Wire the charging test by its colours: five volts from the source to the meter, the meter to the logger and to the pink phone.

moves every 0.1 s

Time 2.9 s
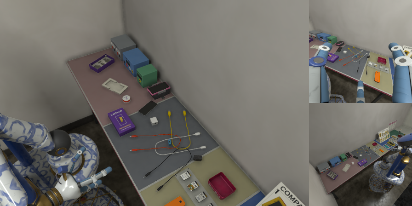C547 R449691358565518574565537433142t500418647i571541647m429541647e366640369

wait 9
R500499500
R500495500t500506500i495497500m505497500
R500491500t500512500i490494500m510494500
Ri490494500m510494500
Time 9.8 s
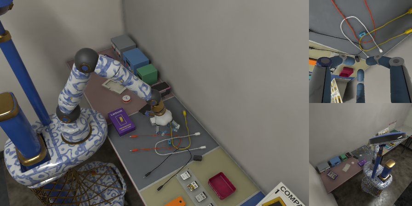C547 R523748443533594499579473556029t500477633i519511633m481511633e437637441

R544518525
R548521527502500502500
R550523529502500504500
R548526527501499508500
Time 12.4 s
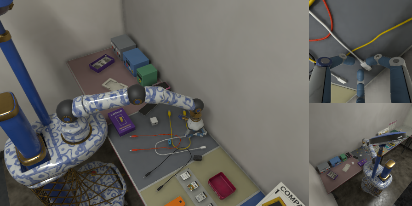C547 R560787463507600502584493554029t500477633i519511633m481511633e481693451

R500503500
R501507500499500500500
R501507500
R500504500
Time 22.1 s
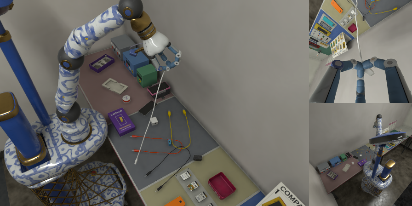C547 R517632424552585491555474580000t500502631i508508631m493504631e423632439

hold
hold
hold
hold
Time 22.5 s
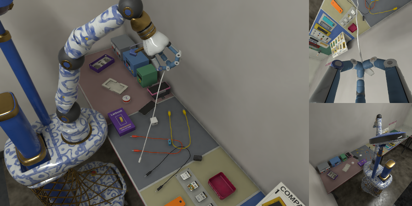C547 R517631424552585491555474580000t500502631i508508631m493504631e424632439

hold
hold
hold
hold
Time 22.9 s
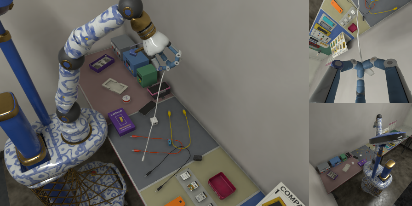C547 R517631424552585491555474580000t500502631i508508631m493504631e423632439

hold
hold
hold
hold
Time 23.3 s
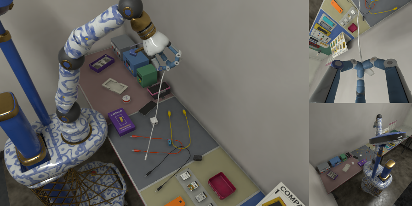C547 R517631424552585491555474580000t500502631i508508631m493504631e423632439

hold
hold
hold
hold
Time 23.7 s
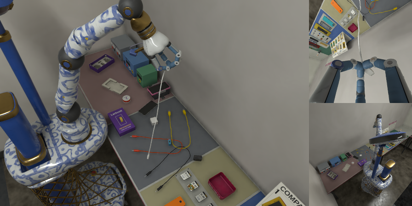C547 R517631424552585491555474580000t500502631i508508631m493504631e423632439

hold
hold
hold
hold
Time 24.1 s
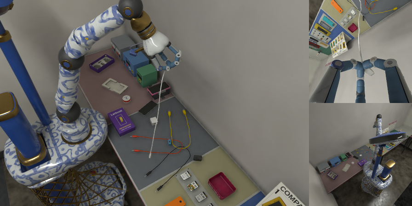C547 R517631424552585491555474580000t500502631i508508631m493504631e423632439

hold
hold
hold
hold
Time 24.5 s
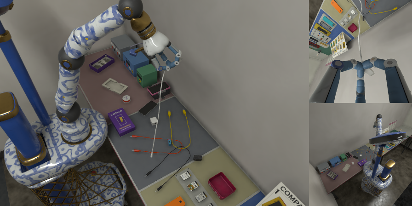C547 R517631424552585491555474580000t500502631i508508631m493504631e423632439

hold
hold
hold
hold
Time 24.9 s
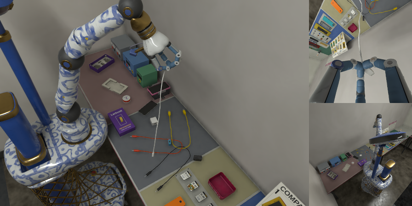C547 R517631424552585491555474580000t500502631i508508631m493504631e423632439

hold
hold
hold
hold
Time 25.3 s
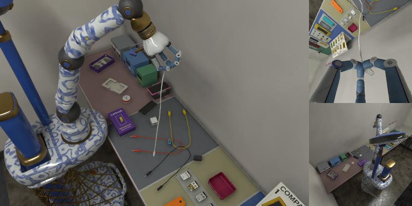C547 R517631424552585491555474580000t500502631i508508631m493504631e423632439

hold
hold
hold
hold
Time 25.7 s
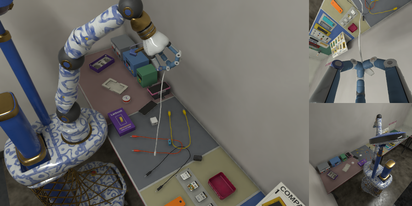C547 R517631424552585491555474580000t500502631i508508631m493504631e423632439

hold
hold
hold
hold
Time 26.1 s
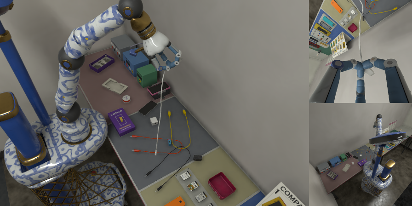C547 R517632424552585491555474580000t500502631i508508631m493504631e423632439

hold
hold
hold
hold
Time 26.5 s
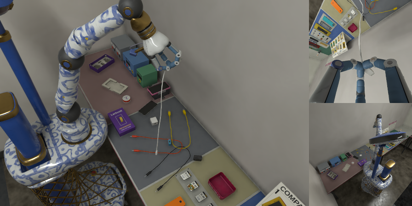C547 R517632424552585491555474580000t500502631i508508631m493504631e423632439

hold
hold
hold
hold
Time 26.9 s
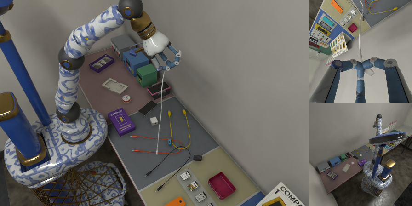C547 R517632424552585491555474580000t500502631i508508631m493504631e423632439

hold
hold
hold
hold
